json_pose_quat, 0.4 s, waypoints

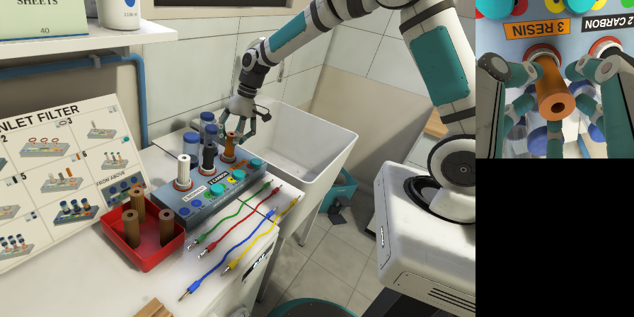R 600 -182 128, 10 20 -97, 95 27 16, 46, tips 0 -32 146, 29 -10 146, 18 25 146, -18 25 146, -29 -10 146. Base. Camera 350 576 599, 23 -79 -57, -92 -36 14
{"arm": {"position": [0.600, -0.182, 0.128], "rotation": [0.019, -0.594, -0.796, -0.114], "gripper": 0.046, "thumb": [0.000, -0.032, 0.146], "index": [0.029, -0.010, 0.146], "middle": [0.018, 0.025, 0.146], "ring": [-0.018, 0.025, 0.146], "little": [-0.029, -0.010, 0.146]}, "base": [0.000, 0.000, 0.000]}

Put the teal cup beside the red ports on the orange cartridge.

{"arm": {"position": [0.600, -0.182, 0.148], "gripper": 0.054, "thumb": [0.000, -0.035, 0.146], "index": [0.034, -0.011, 0.146], "middle": [0.021, 0.029, 0.146], "ring": [-0.021, 0.029, 0.146], "little": [-0.034, -0.011, 0.146]}}
